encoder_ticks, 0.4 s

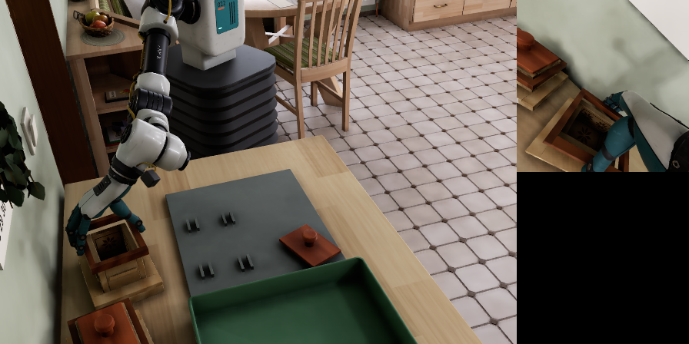R joints 47 40 54 -12 -96 77, 454 -683 949, 1 -6 -100, -28 -96 5, 96, tips 16 -24 117, 22 104 124, 3 103 124, -14 103 121, -28 112 96. Torso joints 327. Base. Camera 1314 -1026 1679, -62 55 -56, 69 72 -5
2583,2502,2665,1916,961,2924,96,16,-24,117,22,104,124,3,103,124,-14,103,121,-28,112,96,327,0,0,2048

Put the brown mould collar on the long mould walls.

2570,2499,2660,1919,975,2937,96,15,-21,118,22,100,125,4,99,124,-14,100,121,-28,112,96,327,0,0,2048
